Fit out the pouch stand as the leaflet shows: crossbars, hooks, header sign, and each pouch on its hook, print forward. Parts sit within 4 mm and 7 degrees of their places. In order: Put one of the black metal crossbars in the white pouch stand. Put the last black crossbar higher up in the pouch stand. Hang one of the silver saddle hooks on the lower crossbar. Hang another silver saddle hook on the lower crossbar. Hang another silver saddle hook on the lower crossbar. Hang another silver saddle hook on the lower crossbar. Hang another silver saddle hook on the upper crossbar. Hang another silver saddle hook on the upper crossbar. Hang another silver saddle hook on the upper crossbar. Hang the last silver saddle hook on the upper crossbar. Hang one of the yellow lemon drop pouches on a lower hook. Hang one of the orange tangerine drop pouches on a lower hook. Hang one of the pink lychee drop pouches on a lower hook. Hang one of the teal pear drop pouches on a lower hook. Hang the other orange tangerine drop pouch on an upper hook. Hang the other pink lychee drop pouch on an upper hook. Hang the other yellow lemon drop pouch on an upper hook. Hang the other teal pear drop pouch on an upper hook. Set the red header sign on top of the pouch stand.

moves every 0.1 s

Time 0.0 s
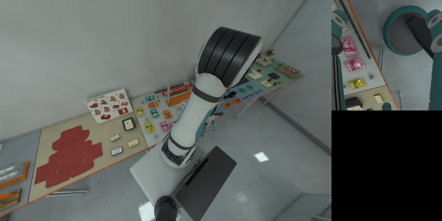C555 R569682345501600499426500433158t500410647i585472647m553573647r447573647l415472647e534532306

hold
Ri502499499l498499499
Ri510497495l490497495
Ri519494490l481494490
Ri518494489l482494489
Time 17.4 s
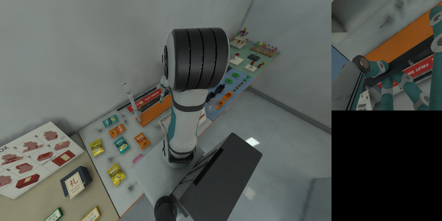C555 R506640386498600501434498575005t500491644i590470645m507509646r494509646l400467640e514528298

B517481500
B511488500
B505495501
hold
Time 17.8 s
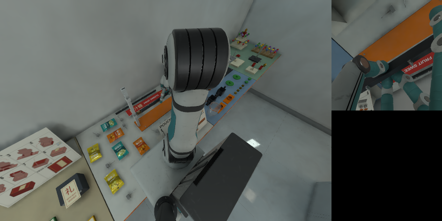C555 R506641386498600501434498575005t500491644i590470645m507509646r494509646l400467640e514528295

Rt501518487m492484489r511484487
Rt501518487
Rt501518487
Rt501519487
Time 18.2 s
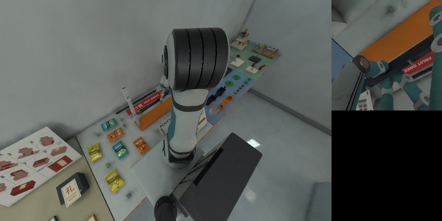C555 R506640386499600502434498575004t500491644i590470645m507509646r494509646l400467640e514528297

Rt501519487r510484488
Rt501519487
Rt501519486
Rt501519486
R500500499t501519486
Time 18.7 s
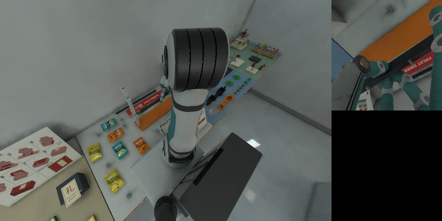C555 R506640386499600502434498575005t500491644i590470645m507509646r494509646l400467640e514528296

R496509498500500499500t502519487
R490520496499500499500t502519487
R483533497499500498500t502519486
R478540500500500498500t502519486
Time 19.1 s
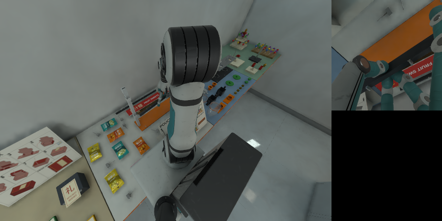C555 R500651385501600501434500575005t500491644i590470645m507509646r494509646l400467640e513529301

R477533505t502519486
R479518511501499500500t502519486
R484506512t502519486
R490501509t502519486
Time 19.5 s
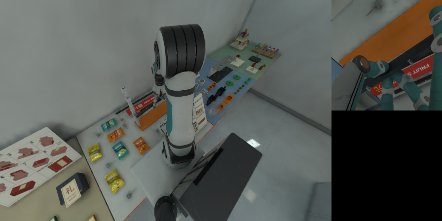C555 R493659389502600501433500574004t500491644i590470645m507509646r494509646l400467640e509532311

R496499504t502519486r509484488
Rt502519486
Rt502519486
Rt502519486
Rt502519486
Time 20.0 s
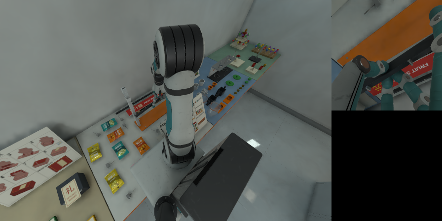C555 R491659390501600502433500574004t500491644i590470645m507509646r494509646l400467640e509532312

Rt502519486
Rt502519486
R502498499t502519486
Rt502519486
Rt502519486
R501499500t502519486
Rt502519486
R500499501t502519486
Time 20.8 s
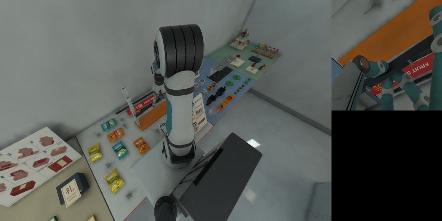C555 R492659390501600502433500574004t500491644i590470645m507509646r494509646l400467640e509532312

R499498502t502519486
R499498504t502519486
R499499504500499500500t502519486
R499499505t502519486
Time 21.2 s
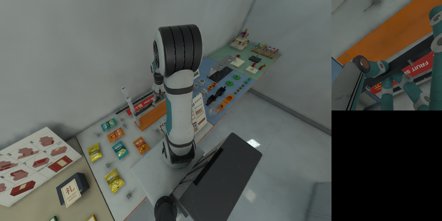C555 R491659392502600501433500574004t500491644i590470645m507509646r494509646l400467640e508533313

R498499505t502519486
R498500504t502519486r509484488
R498502502t502519486
R498502502t502519486
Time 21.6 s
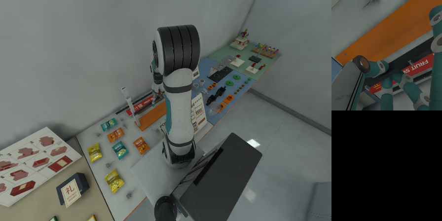C555 R490660394502600501433500574004t500491644i590470645m507509646r494509646l400467640e508533315

R499503501t502519486r509485489
R500504500t502520485
R499504499t502520485
R497501498t502520485
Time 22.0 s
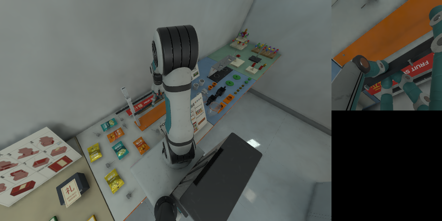C555 R489662394502600501432500574004t500490644i590470645m506509646r494508646l400467640e507534317

R496499496t502520485
R497501497t502520485
R499503499499500501500t502520485
R501505500t502520485m493485490
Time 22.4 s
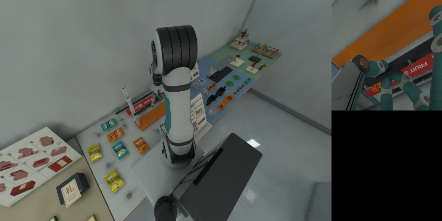C555 R488663393501600501433500574004t500490644i590470645m506508646r494508646l400467640e507534317

R501505500499500501500t502520485
R501505500t502520485
R502504500t502520485
R502504500t502521485
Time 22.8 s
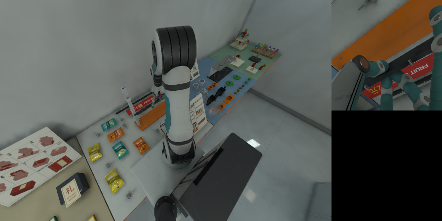C555 R489665394500600500432500574004t500490644i590470645m506509646r494508646l400467640e507535319

R502504499t502521485
R502503499t502520485
Rt502520485
Rt502520485r508486490
R501499499t502520485
Rt502520485
R501500499t502520485
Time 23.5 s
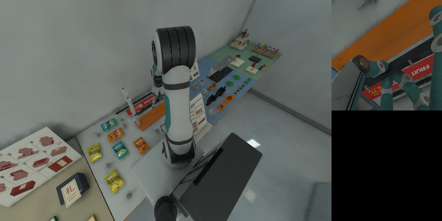C555 R489667394500600500433500574004t500491644i590470645m506509646r494509646l400467640e507535320

R501501499t502520485
R501503499t502520485
R501503499t502520485
R501502499t502520485m493484490
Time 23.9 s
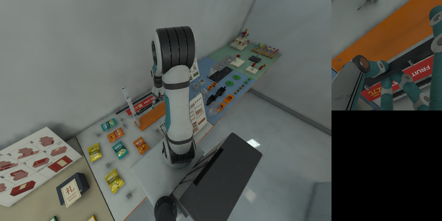C555 R489668394500600500432500574004t500491644i590470645m506509646r494509646l400467640e506536321

Rt502520485
Rt502520485m493484489
Rt502520485
Rt502520485
R501499499t502520485
Rt502520485
Rt502520484
Rt502521484
Rt502520484
Rt502520485
Rt502520485
Rt502520485
Rt502515490m495488493r506490493
Rt500505497m499496498r502497498
Rt500499500m500501500r500501500
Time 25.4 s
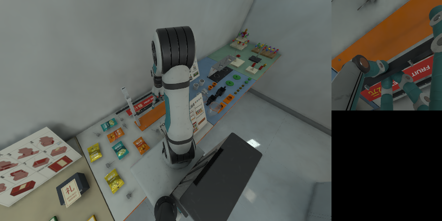C555 R489668394500600500432500574005t500490644i590470645m507509646r494509646l400467640e506536321

hold
Rt500500499m501500499r500500499
Rt500500499m501500499r499500499
Rt500498500m502502500r498502500
Rt500497500m502502500r498502500
Rt500498500
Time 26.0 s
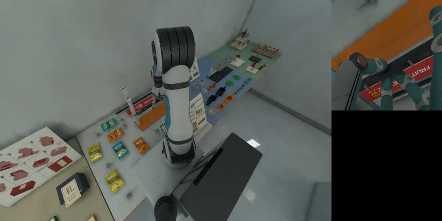C555 R489668393500600500432500574012t500487644i590470645m509512646r492512646l400467640e506536321

Rt500498500i509497495m502502500r499502500l495498496
R501498500t500498502i513496492m501502501r499502501l493498495
R501495500t500497502i513496492l493498495
R500489500t500498502i515495488m500500501r500500501l491497492
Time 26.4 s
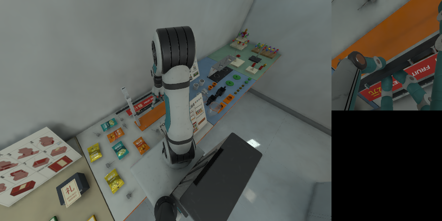C555 R489667394500600500432500574017t500484646i600467640m510514646r490514646l395466636e507536320

R498476501t500501499m499498499r501498499
R491471505t500507497i504499496m496494497r504494497l497499497
R474486515499499501500t500501500i504499496m499499500r500499500l498499498
R458507525r499501501
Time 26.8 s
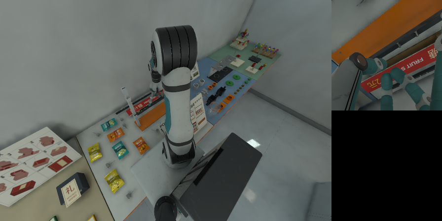C555 R486658396500600500432500574010t500487645i608465634m508511645r492511645l389464631e505535319

R452526529499500501500t500497502i504499497
R453535527
R456539525500501502500i504499496m501501500
R456539524502501502500i503499497
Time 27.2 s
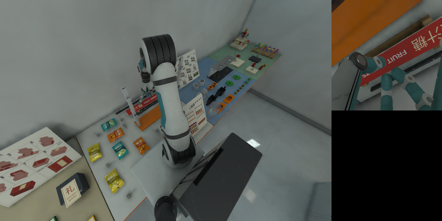C555 R464672408499600498432501574015t500484647i611464631m509512646r491513646l387463629e495547335

R456539524503501502500
R456540524504501503500
R456540524505501503500
R458538522505502503500
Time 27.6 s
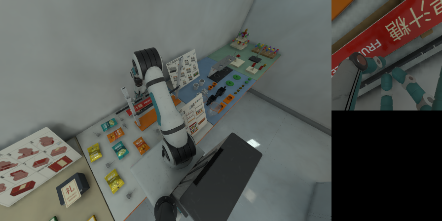C555 R447687418497600502433497575016t500484647i613464629m510513646r491513646l387463629e483563347

R466531518505501503500
R477522513504501503500
R489510507
hold
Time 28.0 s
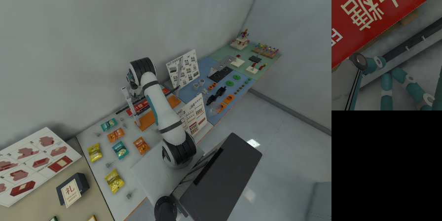C555 R434699425494600507435491575016t500484647i613464629m510513646r491513646l387463629e477573351

hold
hold
R499503500502500501500
R497508501
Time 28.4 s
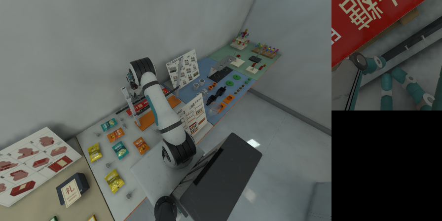C555 R433700426493599508435489575016t500484647i613464629m510513646r491513646l387463629e477573351

R496513501502499501500
R496516501502499502500
R498515501
R500513500
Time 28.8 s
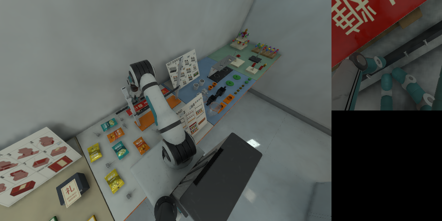C555 R432706426491599510435487575016t500484647i613464629m510513646r491513646l387463629e476577353

R501509500
R501506499t500502500m499499500r501499500
Rt500505500m497496500r503496500
Rt500505500
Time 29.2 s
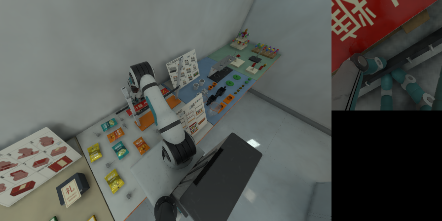C555 R432710426491599510435486575014t500485647i613464629m509513646r491512647l387463629e475579354

Rt500505500m497496500r503496500
Rt500500499m497496500r501499500
Rt500505497m497496497r503496497
Rt500514491i496501504m493490492r508490492l503501503
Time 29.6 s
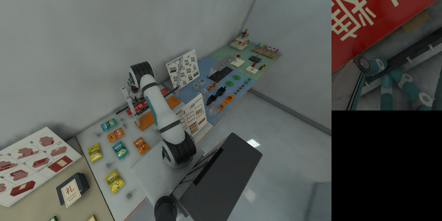C555 R432709426491599510435486575008t500488647i613464629m507509647r493509647l387463629e475579353

Rt500522485i494502505m489485487r512485487l506502505
Rt500523484i494502505m488484487r512484487l506502505
R502494500i494502505l506502505
R504487500t500521485i494502505l506502505
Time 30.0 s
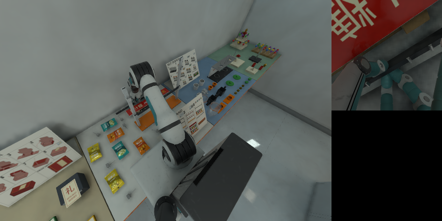C555 R432709426491599510435486575004t500490646i606466635m506508646r494508646l394465635e476579353

R507476499i494502505l506502505
R512466497499500500500i494502504l506502504
R520455493495501500500
R527448488492501501500
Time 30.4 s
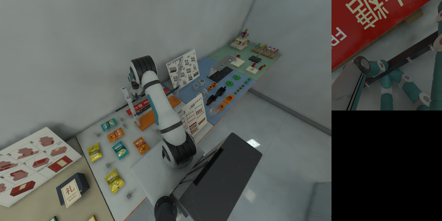C555 R437696425491599508435488575004t500490646i599468641m506508646r494508646l401468640e480569350

R531446485490501503500i496501502l504502503
R533448482489501504500i495502503r511484488l506502503
R534449481489501505500
R535449480489501506500i496501502l502501501
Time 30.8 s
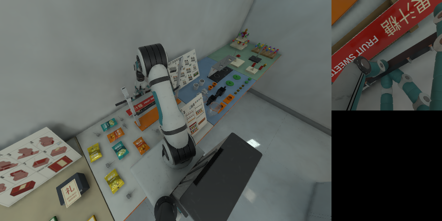C555 R450674417485599494437495577004t500490646i594470643m506508646r494508646l407470643e491554343

R535449479490500508500m489484487l503501501
R535449479491500509500
R535449479492500509500i497501501l503501501
R535450478494500510500
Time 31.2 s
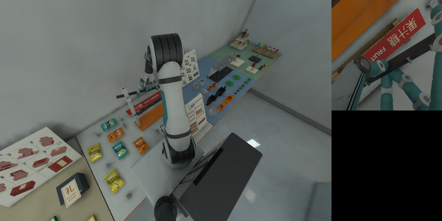C555 R464652408473595482438497578004t500490646i591470644m506508646r494508646l410471645e503543333

R535450478495501510500
R536450477495503510500
R537451476495506509500
R537453476496508507500
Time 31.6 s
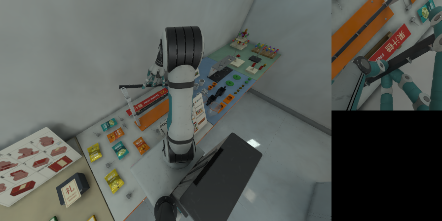C555 R479631399459589479442493581004t500490646i589471645m506508646r494508646l410471645e512535319

R536456473502500499500
R533460472509491489500
R526467476514490478500
R517476484515494471500
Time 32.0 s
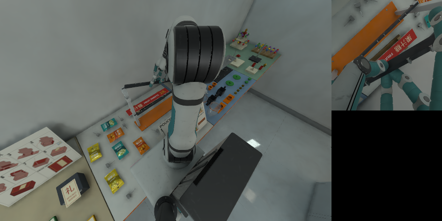C555 R493615388472595487437492577004t500490646i589471645m506508646r494508646l410471645e514529299

R504483497514497474500
R494489509511498481500
R491494513506498489500
R492498511
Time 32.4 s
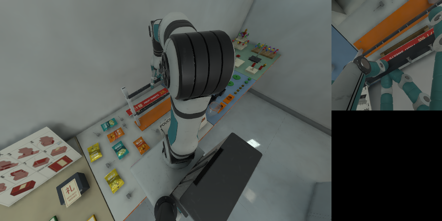C555 R493610390501600502433499574004t500490646i589471645m506508646r494508646l410471645e514528292

hold
R500499501
hold
hold
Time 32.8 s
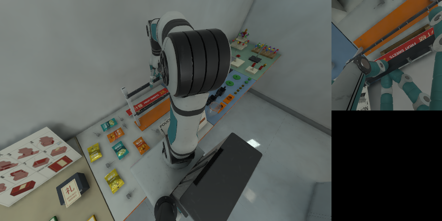C555 R492611392502600502433500574004t500490646i589471645m506508646r494508646l410471645e513528293

Rr510484488
R499500501
R498501503
R497502503
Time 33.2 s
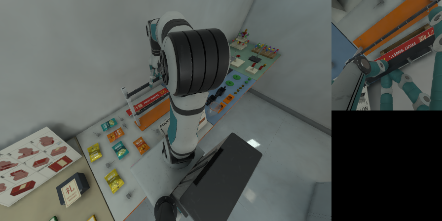C555 R491611392502600502433499574004t500490646i589471645m506508646r494508646l410471645e513528294

R498502503500499501500
R498502503
R498502503
R497502503
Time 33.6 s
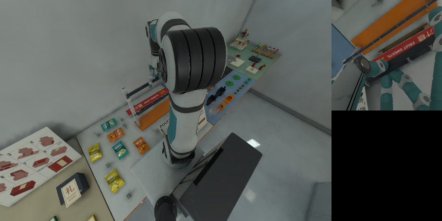C555 R490612394501600502432499573004t500490646i589471645m506508646r494508646l410471645e512528296

R498503502
R499504501
R500504501
R499503500
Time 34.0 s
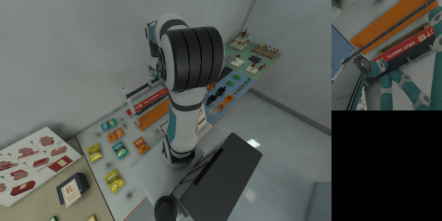C555 R489614395501600502432499573004t500490646i589471645m506508645r494508646l410471645e512528297

R497502498
R496501497
R497501498
R499503499499500501500
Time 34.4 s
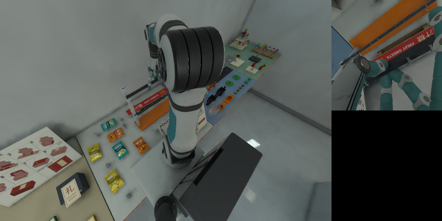C555 R488615394501600502432499573004t500490646i589471645m506508645r494508646l410471645e512528297

R500505500499500502500
R501505501
R501505500
R501505500
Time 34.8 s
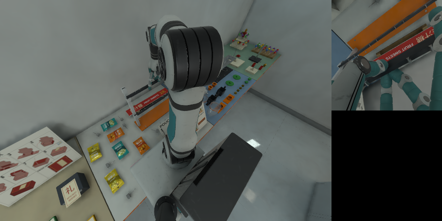C555 R489617394499600501432499573004t500490646i589471645m506508645r494508646l410471645e512528298

R501505500
R502504500
R502503500
hold
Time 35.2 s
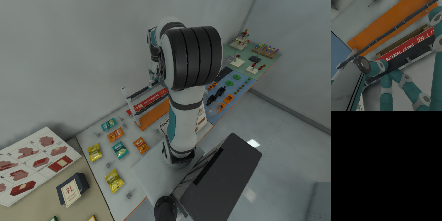C555 R489620394499600501432499573004t500490646i589471645m506508645r494508646l410471645e512529298

hold
R501500499t500517489m492488491r507488492
Rt500506497m497496497r502496498
Rt500499500m501500500r500501500
hold
Rt500499499m500500499r500500499
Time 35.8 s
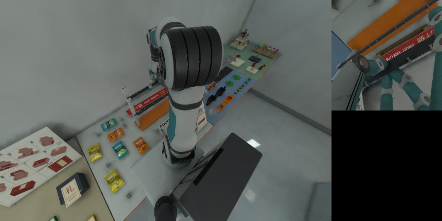C555 R489620394499600501432498573008t500488646i589471645m507510646r493509646l410471645e512529298

Rm500500499r499500499
Rt500497500m501502500r498502500
Rt500495500i508497496m503504500r497504500l492498496
Ri515495491m504505500r496505500l487496493
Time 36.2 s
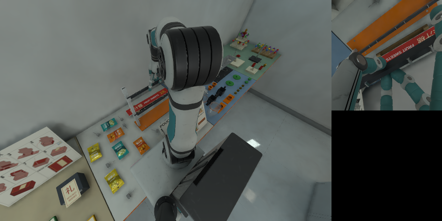C555 R489620394499600501432499573013t500485646i591470644m508511646r491511646l409470644e512529298

Ri516495490m503503501r498503501l487496492
Rt500499501i514496490l488496491
R501494500i509497493l489496492
R500487500t500497500i506498495m501502500r499502500
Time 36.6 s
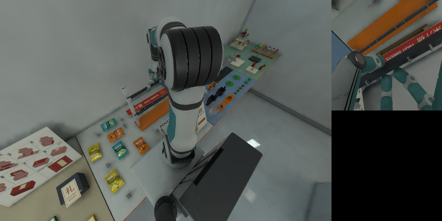C555 R489618394499600501432498573020t500482647i610464632m511515647r489514647l391465632e512528298

R496477499499501500500i504499497l495498496
R487472498498504499500t500498500
R466483496496511496500
R446501494494516493500
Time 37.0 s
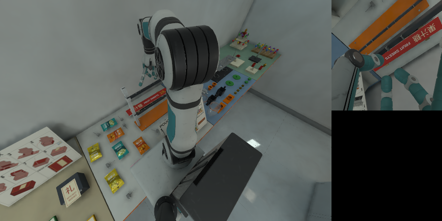C555 R479610393503600497441504580024t500479647i612464630m512516646r488516647l387463629e510529299

R437516491495516490500
R438523489498512489500
R440526485500508490500i501499499
R443528482500505491500
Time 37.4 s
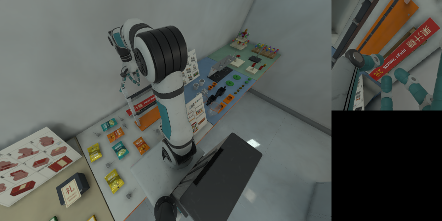C555 R453621387518598492456515589025t500479647i612464630m512516646r488516647l387463629e499533310

R446530477501505493500
R450533473501505495500
R458535466499500496500
R465536461497493497500
